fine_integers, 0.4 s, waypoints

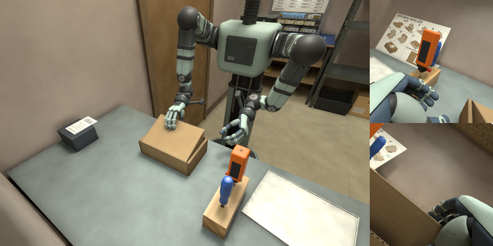R 550 -83 904, 57 28 -78, 80 2 59, 49, tips 13 7 105, 18 68 106, 4 70 106, -11 71 102. L 515 117 926, 67 -62 -42, -68 -73 0, 25, tips 12 -20 104, 17 -59 105, 3 -58 105, -11 -59 102. Base. Camera 1032 289 1391, -66 -45 -61, -55 83 -2
54967,-8257,90356,18267,20469,8998,4920,1278,718,10478,1756,6805,10552,373,6990,10556,-1079,7080,10219,51467,11712,92649,21923,-8655,14096,2545,1228,-2039,10421,1747,-5855,10517,337,-5833,10547,-1085,-5892,10216,0,0,0

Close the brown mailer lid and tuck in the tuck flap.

54688,-8145,90674,20523,22072,6642,4993,1361,698,10480,1756,6901,10552,376,6981,10553,-1086,7202,10217,52075,12130,93233,20257,-10332,13296,2599,1220,-2049,10420,1750,-5851,10519,339,-5848,10553,-1082,-5813,10211,1,5,3
